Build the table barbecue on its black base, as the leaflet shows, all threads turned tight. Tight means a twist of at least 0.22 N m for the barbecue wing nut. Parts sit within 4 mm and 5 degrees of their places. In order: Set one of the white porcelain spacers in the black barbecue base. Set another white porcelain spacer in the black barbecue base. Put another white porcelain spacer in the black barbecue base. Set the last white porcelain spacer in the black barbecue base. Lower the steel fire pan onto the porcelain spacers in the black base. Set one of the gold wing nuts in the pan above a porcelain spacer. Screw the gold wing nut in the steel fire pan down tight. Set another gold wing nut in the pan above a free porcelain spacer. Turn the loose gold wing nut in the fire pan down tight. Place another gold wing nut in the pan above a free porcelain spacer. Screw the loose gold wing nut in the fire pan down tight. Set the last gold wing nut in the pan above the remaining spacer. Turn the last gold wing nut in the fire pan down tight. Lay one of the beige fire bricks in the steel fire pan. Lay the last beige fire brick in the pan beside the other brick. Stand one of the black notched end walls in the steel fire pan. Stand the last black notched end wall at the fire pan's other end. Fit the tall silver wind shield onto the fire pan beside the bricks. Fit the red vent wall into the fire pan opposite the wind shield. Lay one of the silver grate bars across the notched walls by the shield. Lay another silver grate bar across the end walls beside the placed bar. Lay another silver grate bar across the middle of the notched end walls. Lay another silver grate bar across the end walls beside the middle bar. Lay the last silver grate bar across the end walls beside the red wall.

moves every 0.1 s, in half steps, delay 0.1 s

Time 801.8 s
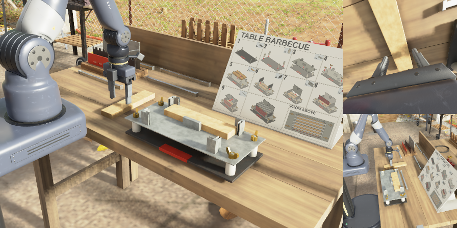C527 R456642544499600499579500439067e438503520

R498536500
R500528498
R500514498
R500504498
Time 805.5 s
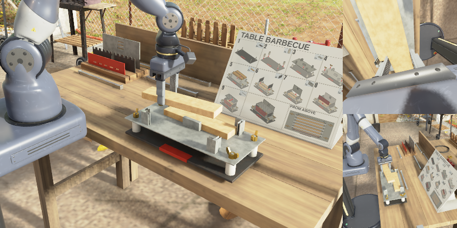C527 R499615487498600501444500417054e442494481

R511524488498510500500
R503516496
R500502500498500498500
R498496500
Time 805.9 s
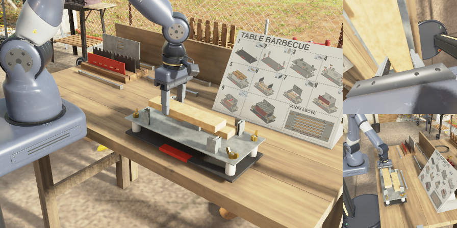C527 R502620483498600501436500423054e447496480

R498496500498500498500
hold
R500498500
R500506500
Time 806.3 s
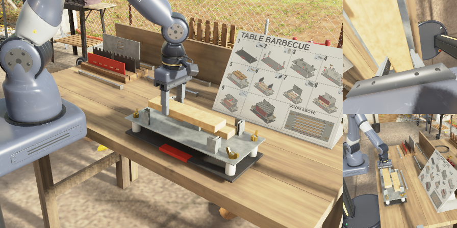C527 R502620483499600501436500423054e447496480

R500516500
R498522500
R498526500
R500528498
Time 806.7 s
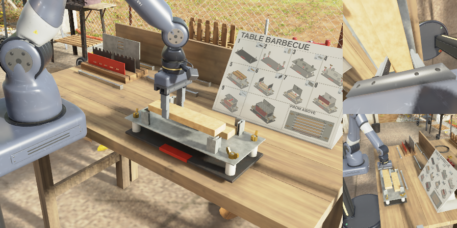C527 R502623483499600501436500423054e450498480

R500528498
R500526500
R500522500
R498514500
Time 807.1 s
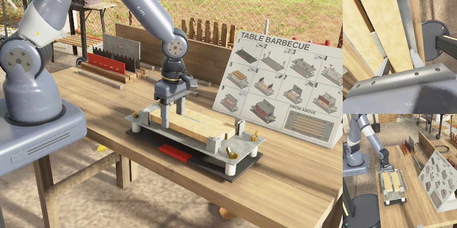C527 R502631483499600501436500423054e455501481

R498506498
hold
R500500500
hold
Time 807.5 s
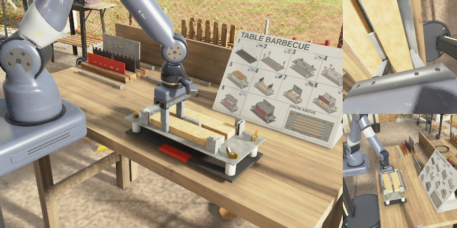C527 R502633483499600500436500423054e457502481

hold
R498502500500500500510
R498502500500500500506
hold
R500500500
